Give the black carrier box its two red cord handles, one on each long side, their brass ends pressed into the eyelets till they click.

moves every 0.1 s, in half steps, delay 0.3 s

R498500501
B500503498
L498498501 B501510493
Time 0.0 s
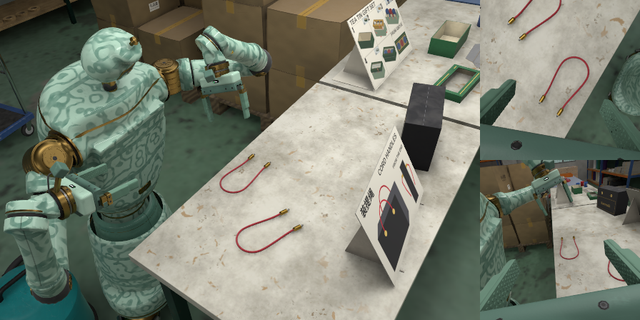C541 R421660424562522575578488439110e370717390 L481676496514592464410527534110e505667566

B503520486
R502498503 B504531478
B505540472
B507548466
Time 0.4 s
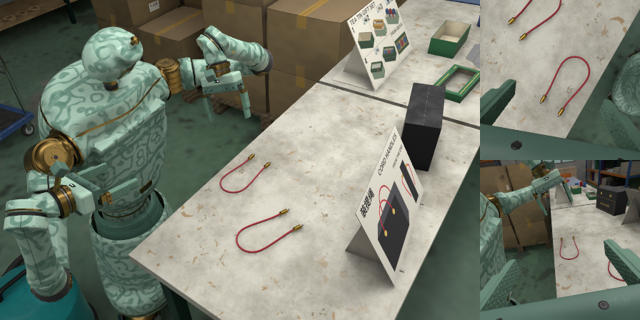C541 R421660427564521574577488437110e369718394 L483676497513592463410527535110e509667566

B509555461
B509560457
B510564454
B511567453
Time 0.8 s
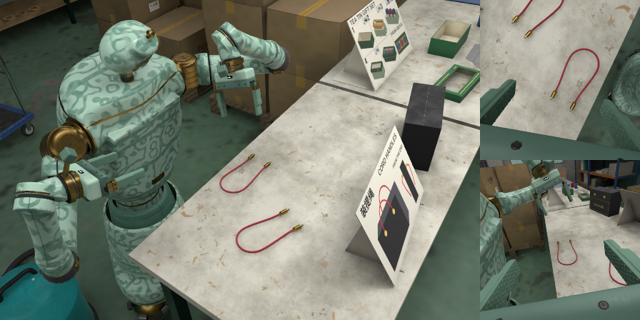C541 R425660437571521567570488430110e371717409 L493676501510592462414527544110e526667567

B511568452
B510567453
B509564455
B509560458
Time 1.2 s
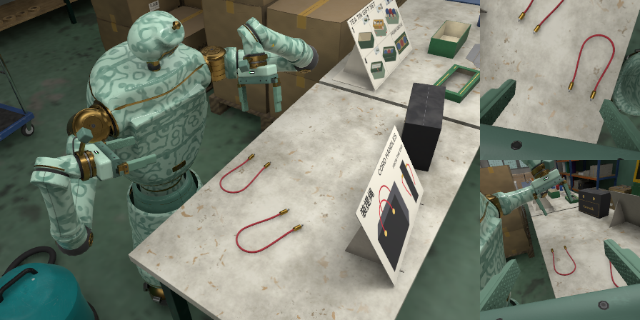C541 R434660453580522555559488420110e374717431 L511676505503592461422527557110e550667566

B508554462
B507546467
B505538473
B504529480
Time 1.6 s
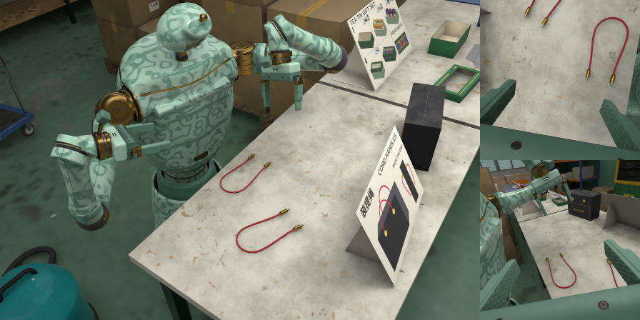C541 R441660463586522546549488414110e381717450 L524676506499592461429527565110e572667562

B502519487
B501509494
hold
hold
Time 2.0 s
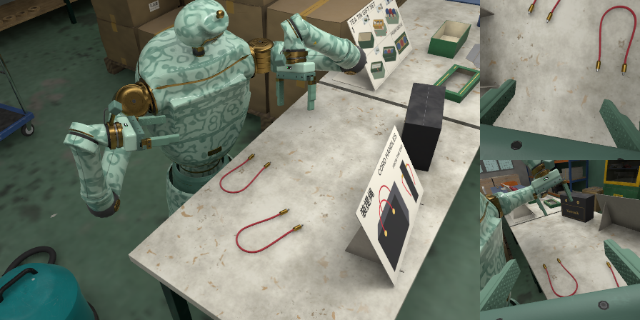C541 R446660468589522541544488411110e385717460 L532676506496592461433527570110e583667559

hold
hold
R519514492498500507460 L526500508501498502500e510498535
R542530480494500515460 L555500513501494504500e516498569
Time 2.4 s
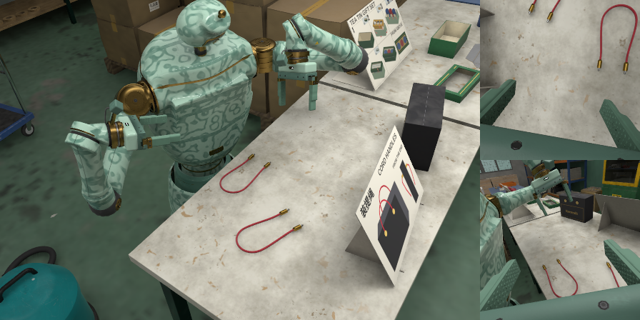C541 R446660468589522541544488411110e385717460 L531676506497592461433527570110e583667558

R567544468490502523460 L586502519502490506500e516510586
R581554460488502530460 L604504520503488508500
R590562456486502534467 L614504523503486508500
R591564454487502535500e531452461 L621502525503486508500
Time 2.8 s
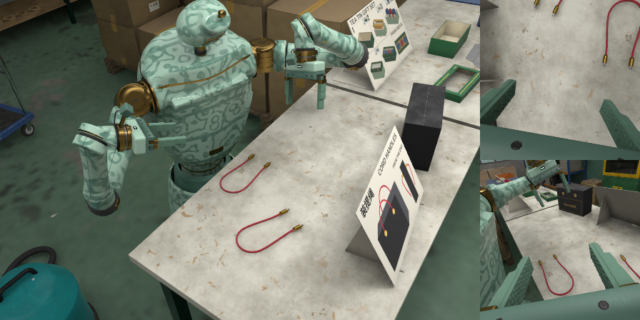C541 R457667463585535539545490411050e384715458 L545677509495593462429523567110e586668570

R590564453485504537500e546454462 L621502525503486508500
R592564452484504535500e557452463 L621502525503486508500
R590562450484502535500e564452468 L621504525503486508500
R590562450486502534500 L621502525503486508500
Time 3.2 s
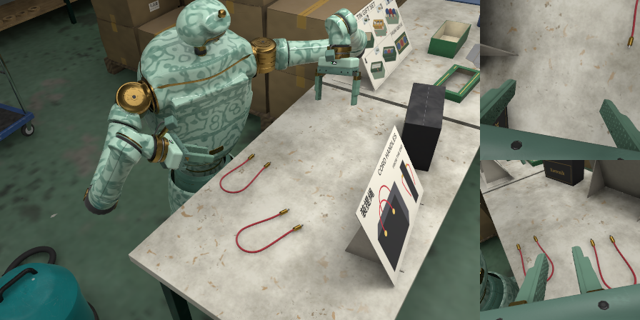C541 R476681453573559535547493412032e390705450 L571677513493593464421517560110e587669588

R590562453486504534500 L621502525505486506500
R590562453483504533500 L621504522505486506500
R589560451483502533500 L621504522503486508500
R587560453483502533500 L620502524503486508500
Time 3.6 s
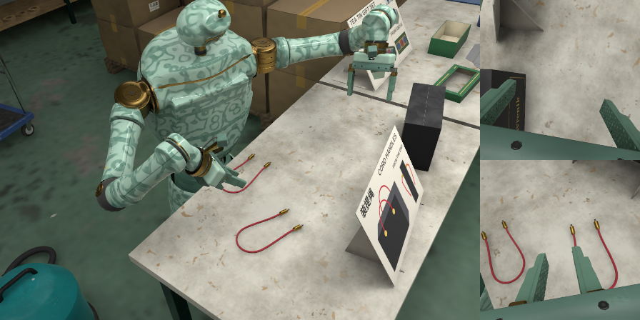C541 R496695443555578528548497412032e406694444 L597678518490594466415510552110e586668595

R579564461485504529500 L616502522505486506500
R566564471488504524500 L606502519505486506500
R545558486493502513500e560504522 L584502513504490505500
R524548499 L561500511501492502500
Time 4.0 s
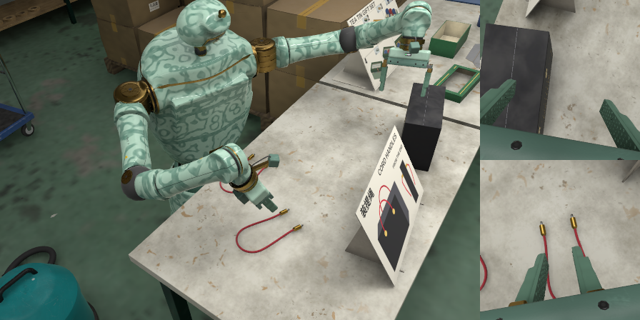C541 R512707435537590520548500412032e427683444 L619679522487594468411503545110e586663589

R510528503 L531496507
R502508503
hold
hold
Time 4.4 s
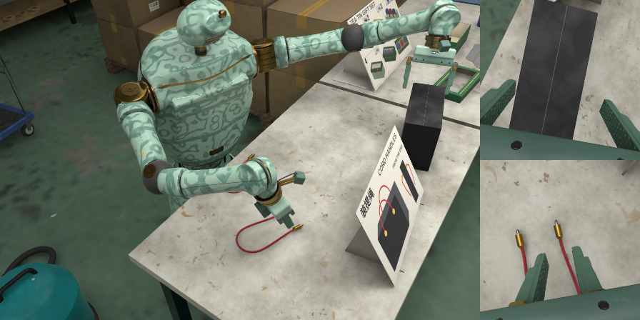C541 R518717433532593518547501412032e435685447 L633680525486594468408500539110e586658580

hold
L500498500
hold
R498498501
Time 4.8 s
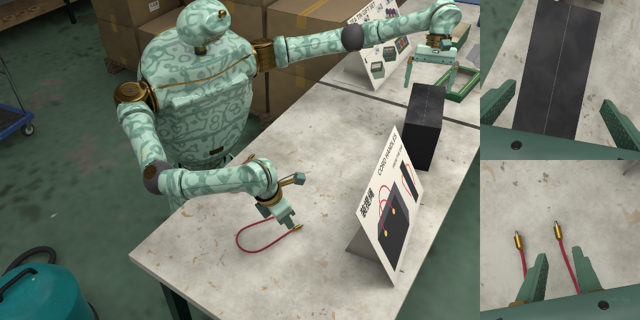C541 R518717433532593517547500412032e435685447 L633680525487594468408500539110e586658580

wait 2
R516510511500498500500 L502514493
R532522521500496500500 L506530488500498500500
R534530521 L506542485
R525530516500498500500 L502542486
R512532509 L495542486
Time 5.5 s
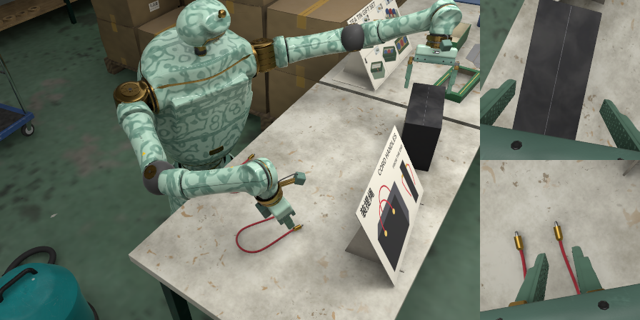C541 R522719435532593518549500413032e438686449 L634683523487594468408500539110e586659579

R502532503 L493542485e503520508
R500530500 L495540486
R500522500 L494534489
R498512501 L495518494
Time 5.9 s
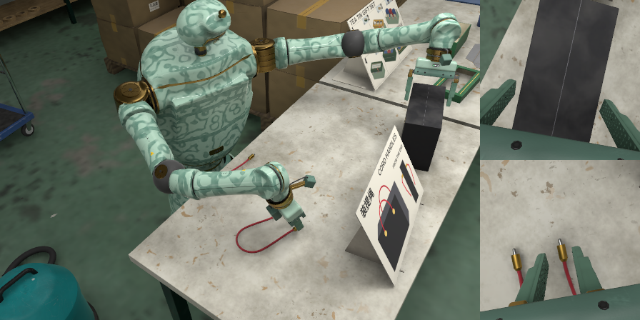C541 R525727437531593518549501413032e441689451 L634693520487594468408500538110e587665580

L497504500
hold
hold
hold
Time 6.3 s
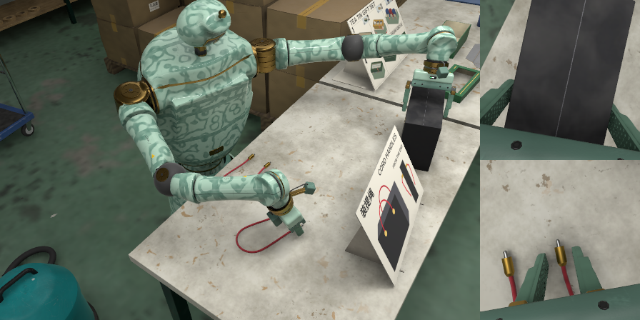C541 R525730437532593518549500413032e441691451 L633697518487594468408500538110e587667580

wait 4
L499496498500500500460
R500500500500500500468 L499496498500500500460
L498498501500500500460
L498498501500500500490
L498498501500500500490
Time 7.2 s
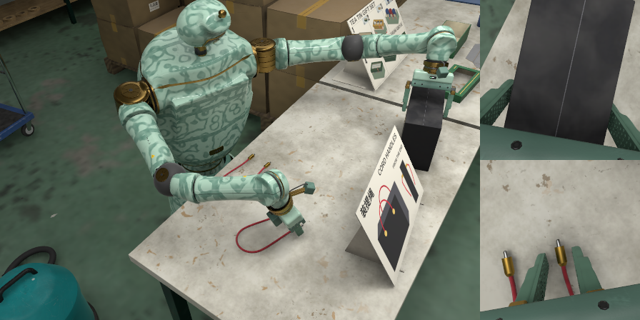C541 R525730437532593518549500413015e441691451 L633697518487594468408500538099e587667580

L498496501500500500490
R497498500 L494480502500496500500
R498492501 L486466501500492500500
R498468501 L468464502500482500500
R494440502 L451470505499472498500
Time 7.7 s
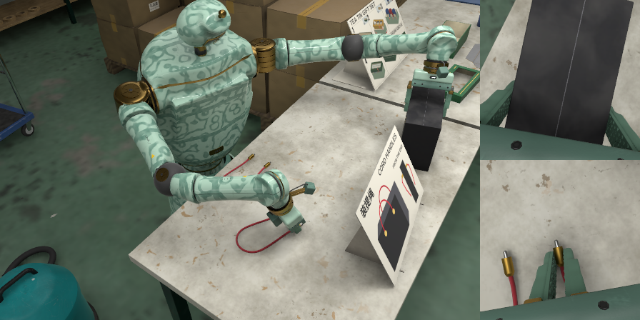C541 R525730437532593519549501413011e441691451 L633697518487594468407500537099e587667581

R477414503 L433482509499462498500
R457400503e466462476 L422488507498456501500
R431402506e445470472 L416490507500456503500
R409412507502500499500 L418490508500456503500
